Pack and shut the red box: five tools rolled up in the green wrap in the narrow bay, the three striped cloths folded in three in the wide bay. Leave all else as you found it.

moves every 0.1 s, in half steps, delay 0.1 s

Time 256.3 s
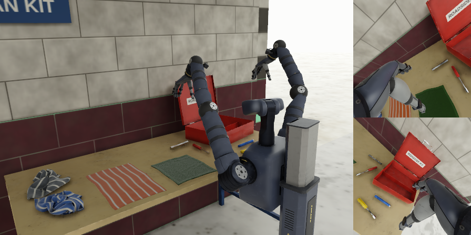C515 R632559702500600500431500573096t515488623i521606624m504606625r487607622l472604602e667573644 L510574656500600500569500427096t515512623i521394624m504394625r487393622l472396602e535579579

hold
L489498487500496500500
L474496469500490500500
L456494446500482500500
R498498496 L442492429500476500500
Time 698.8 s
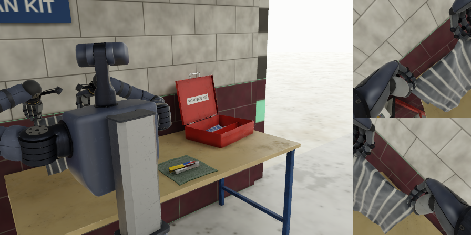C515 R380575595477596517424471559000t517544622i521558626m504556625r487551621l472553609e470574610 L341575561485596525547529417000t516453621i520442625m504444623r487446622l472444609e312556465

L500498500
hold
hold
hold
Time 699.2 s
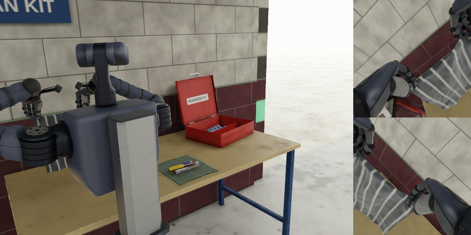C515 R379573595477596518424471559000t517544622i521558626m504556625r487551621l472553609e470573610 L341573561485596525547529417000t516453621i520442625m504444623r487446622l472444609e312556465

hold
hold
hold
hold
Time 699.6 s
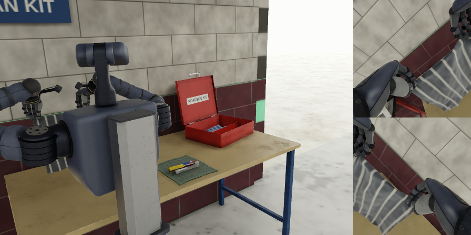C515 R379573595477596518424471559000t517544622i521558626m504556625r487551621l472553609e470573610 L341574561485596525547529417000t516453621i520442625m504444623r487446622l472444609e312556465

hold
hold
hold
hold
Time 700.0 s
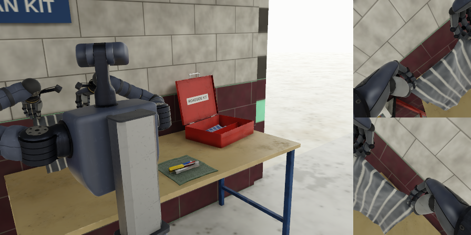C515 R379573595477596518424471559000t517544622i521558626m504556625r487551621l472553609e470573610 L341574561485596525547529417000t516453621i520442625m504444623r487446622l472444609e312556465

hold
hold
hold
hold
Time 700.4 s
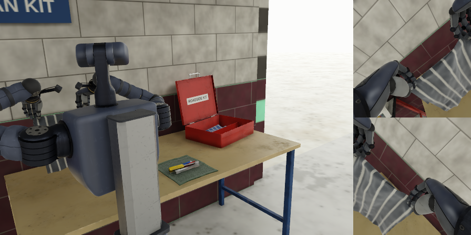C515 R379574595477596518424471559000t517544622i521558626m504556625r487551621l472553609e470573610 L341574561485596525547529417000t516453621i520442625m504444623r487446622l472444609e312556465

hold
B500500498
B500500494
B500500487
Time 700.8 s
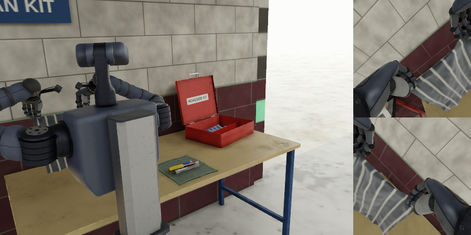C515 R380573595477596518425471559000t517544622i521558626m504556625r487551621l472553609e470573610 L341574561485596525547529417000t516453621i520442625m504444623r487446622l472444609e312556465

B500500479
B500500472
L503498502 B500500467
R503500499 B500500462
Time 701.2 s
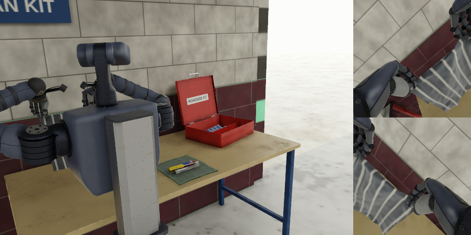C515 R388574599479596519429471564000t517544622i521558626m504556625r487551621l472553609e477573608 L347574568487596526541529414000t516453621i520442625m504444623r487446622l472444609e312556473

R503500499 B500500456
L502500501 B500500450
R502500501502502501500 B500500444
B500500439
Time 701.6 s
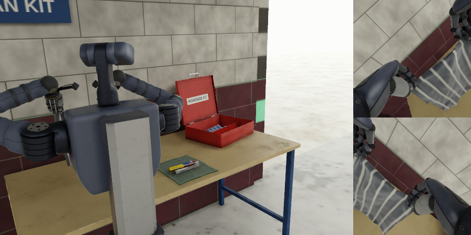C515 R406574606481596522438471573000t517544622i521558626m504556625r487551621l472553609e494573603 L361573581491596528529529409000t516453621i520442625m504444623r487446622l472444609e313556491

R503500499 B500500435
B500500432
B500500428
B500500424
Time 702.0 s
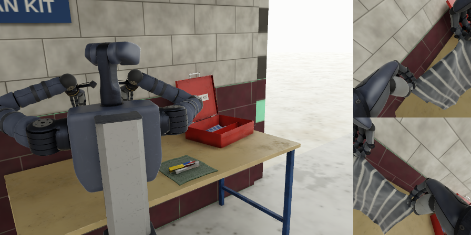C515 R433574612486595526455470584000t517544622i521558626m504556625r487551621l472553609e518573591 L384574597497596529510529405000t516453621i520442625m504444623r487446622l472444609e318556517

B500500421
B500500419
R503498499 B500500418
B500500416
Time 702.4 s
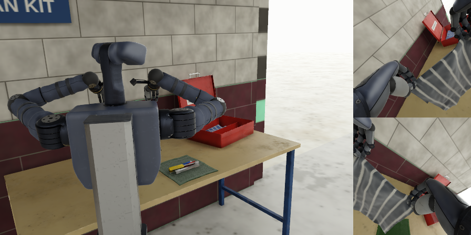C515 R465574611493596529477470593000t517544622i521558626m504556625r487551621l472553609e543573571 L414574609504596529487529405000t516453621i520442625m504444623r487446622l472444609e331556546

L501498498i500516494 B500500415
B500500415
B500500416
L500500500501502498500 B500500416
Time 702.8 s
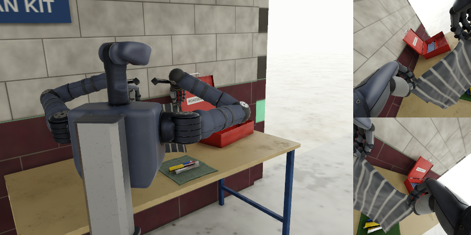C515 R499573602501595530501470595000t517544622i521558626m504556625r487551621l472553609e564573544 L449573612511596527463529412000t516453621i522442625m504444623r487446622l472444609e353556574

B500500417
L498500499500500500500 B500500420
B500500422
B500500425
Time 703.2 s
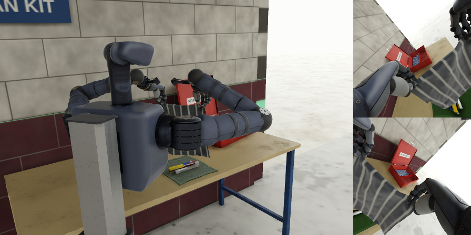C515 R528573586508595529524470592000t517544622i521558626m504556625r487551621l472553609e577573513 L482574608518596523442529424000t516453621i522442625m504444623r487446622l472444609e379556594

B500500428
B500500432
R497500501 B500500436
B500500441
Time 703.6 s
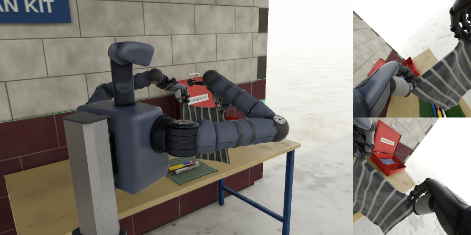C515 R550573566514595526544470585000t517544622i521558626m504556625r487551621l472553609e581573483 L510574597522596519427529438000t516453621i522442625m504444623r487446622l472444609e407556606

B500500446
B500500451
L497500501 B500500457
B500500463
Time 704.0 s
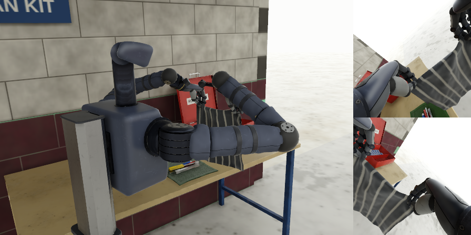C515 R562574548518595524557470577000t517544622i521558626m504556625r487551621l472553609e580573461 L528574586525596515418529451000t516453621i522442625m504443623r487446622l472444609e429556611

B500500469
L497498501 B500500475
R499500502 B500500482
R498500503 L496500502 B500500488
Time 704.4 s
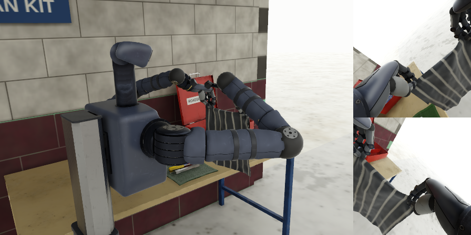C515 R568574538520595522563470571000t517544622i521558626m504556625r487551621l472553609e578573448 L537573578526596513414529458000t516453621i522442625m504443623r487446622l472444609e442556612

hold
L499500502
hold
hold
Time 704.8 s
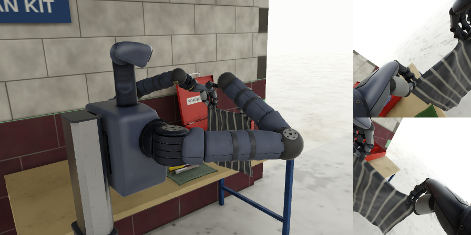C515 R569574536520595522564470571000t517544622i521558626m504556625r487551621l472553609e577573445 L538573577527596513414529459000t516453621i522442625m504443623r487446622l472444609e444556613

hold
hold
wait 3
B502500500
B506500500
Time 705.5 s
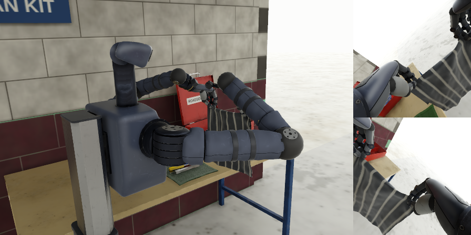C515 R569574536520595522564470571000t517544622i521558626m504556625r487551621l472553609e577573445 L538573577527596513414529459000t516453621i522442625m504443623r487446622l472444609e444556613

B512500500
B517500500
B522500500
B526500500
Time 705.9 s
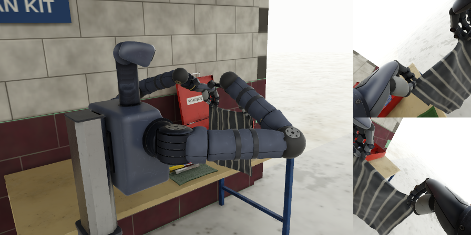C515 R572573539520595522564470571000t517544622i521558626m504556625r487551621l472553609e581573448 L541573580527595513414530459000t516453621i522442625m504443623r487446622l472444609e448556615

B531500500
B536500500
B540500500
B544500500
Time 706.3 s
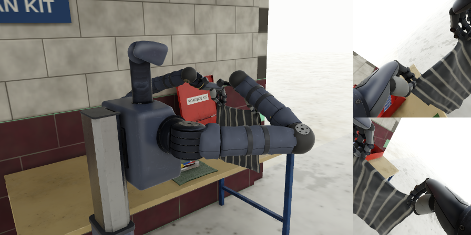C515 R583573547520595522564470571000t517544622i521558626m504556625r487551621l472553609e592573456 L552573588527595513414530459000t516453621i522442625m504443623r487446622l472444609e459556623

B548500500
B552500500
B555500500
B558500500
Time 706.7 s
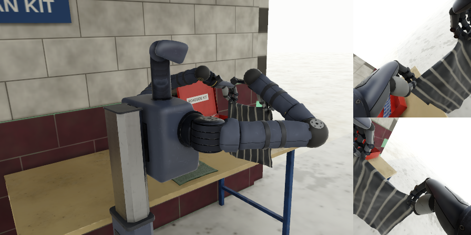C515 R599573559520595522564470571000t517544622i521558626m504556625r487551621l472553609e608573469 L569573600527596513414530459000t516453621i522442625m504443623r487446622l472444609e475556636

B561500500
B564500500
B567500501
B569500501
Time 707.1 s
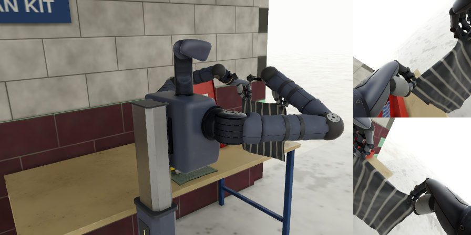C515 R621573575520595522564470571000t517544622i521558626m504556625r487551621l472553609e630573485 L590573616527596513414530459000t516453621i522442625m504443623r487446622l472444609e496556652

B571500500
B572500500
B573500500
B573500501
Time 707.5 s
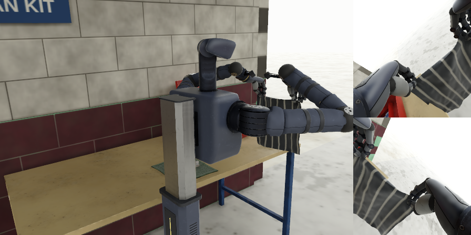C515 R646574594520595522564470571000t517544622i521558626m504556625r487551621l472553609e654573503 L615573635527596513414529459000t516453621i522442625m504443623r487446622l472444609e521556670

B574500501
B574500500
B574500500
B573500500
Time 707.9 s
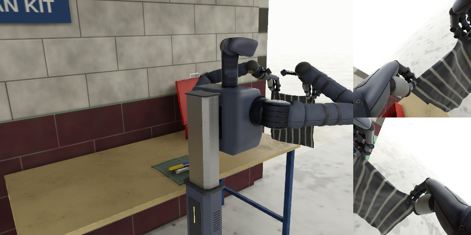C515 R671574614520595522564470571000t517544622i521558626m504556625r487551621l472553609e680573523 L640573655527596513414529459000t516453621i522442625m504443623r487446622l472444609e547556690

B572500500
B570500500
B569500501
B567500501
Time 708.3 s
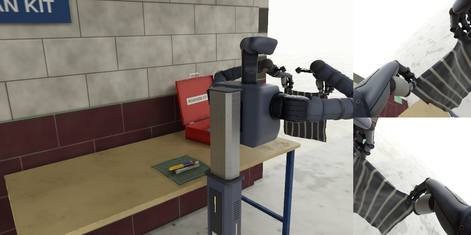C515 R697574633520596522564470571000t517544622i521558626m504556625r487551621l472553609e705573542 L666574674527596513414529459000t516453621i522442625m504443623r487446622l472444609e572556709

B565500500
B562500500
B560500500
B556500501
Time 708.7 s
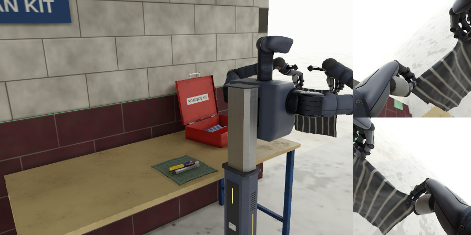C515 R720574650520596522564470571000t517544622i521558626m504556625r487551621l472553609e728573559 L689574691526596513414529459000t516453621i522442625m504443623r487446622l472444609e594556726

B553500500
B549500500
B545500500
B541500501
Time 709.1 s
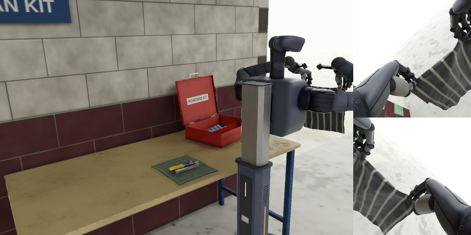C515 R738574665520596522564470571000t517544622i521558626m504556625r487551621l472553609e747573574 L707574705526596513414529459000t516453621i522442625m504443623r487446622l472444609e613556740

B537500500
B532500500
B527500500
B523500500
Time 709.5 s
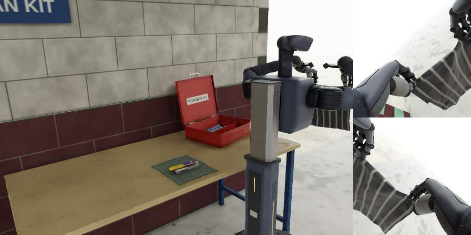C515 R751574675520596522564470571000t517544622i521558626m504556625r487551621l472553609e760573584 L720574715526596513414529459000t516453621i522442625m504443623r487446622l472444609e626556750

B518500500
B513500500
B508500500
hold
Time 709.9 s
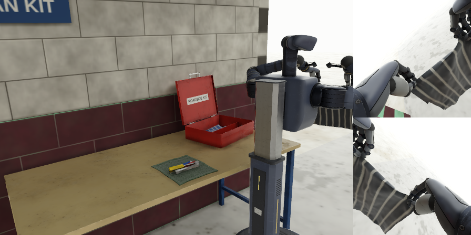C515 R758574680520596522564470571000t517544622i521558626m504556625r487551621l472553609e767573589 L727574720526596513414529459000t516453621i522442625m504443623r487446622l472444609e633556755

hold
hold
hold
hold
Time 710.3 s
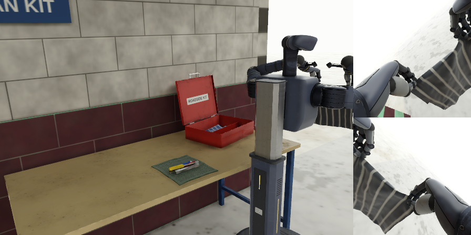C515 R758574680520595522564470571000t517544622i521558626m504556625r487551621l472553609e767573589 L727573720527596513414530459000t516453621i522442625m504443623r487446622l472444609e633556755

hold
B501500502
B501500506
B500500512
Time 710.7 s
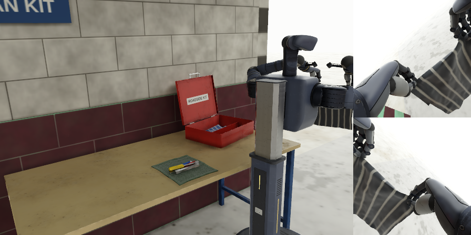C515 R758574680520595522564470571000t517544622i521558626m504556625r487551621l472553609e767573589 L727574721527596513414529459000t516453621i522442625m504443623r487446622l472444609e633556755

B499500519
B500500526
B500500531
R498500503 L499500502 B500500536
